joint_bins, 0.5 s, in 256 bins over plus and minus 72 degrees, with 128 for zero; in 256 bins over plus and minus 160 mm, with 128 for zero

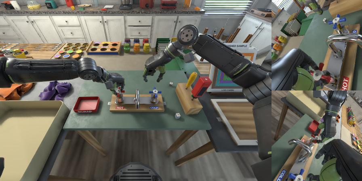R joints 83 37 -69 91 106 -77 -36, 481 -81 1045, 0 0 -100, 1 100 0, 26, tips 15 18 124, 15 75 125, 6 43 74, -10 40 66, -21 39 59. L joints 103 43 -112 111 76 -41 31, 484 92 958, 0 0 -100, -71 70 0, 11, tips 15 -27 124, 15 -64 125, 7 -44 66, -10 -40 59, -21 -40 53. Torso joints 423. Base. Head 0 48. Camera 103 0 1391, 67 0 -75, 0 -100 0

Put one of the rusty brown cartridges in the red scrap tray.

128 128 128 128 128 128 128 69 128 128 128 128 128 128 128 128 128 128 128 128 128 128 128 129 128 128 128 129 127 128 0 128 128 128 128 128 128 128 127 126 128 128 128 128 127 127 128 128 128 128 128 128
